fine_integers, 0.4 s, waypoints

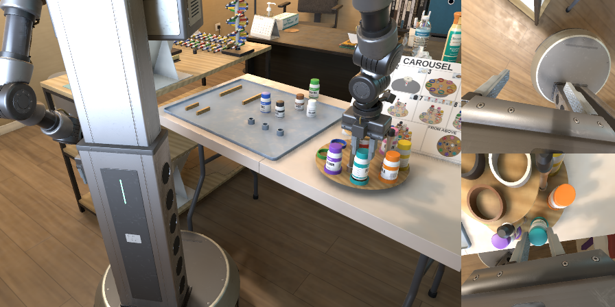R -12 -633 842, 15 -9 -98, -52 -85 0, 34. L 95 248 584, 8 -3 -100, -13 -99 2, 110. Base. Camera -934 -457 1373, 84 17 -51, 18 -98 -3
-1244,-63257,84242,29697,-8361,2648,3351,9517,24783,58383,31121,-1959,1306,11000,0,0,0

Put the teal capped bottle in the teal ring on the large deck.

-1212,-63369,83086,29713,-8365,2659,4551,9500,24780,58386,31120,-1960,1303,11000,-2,-1,-2
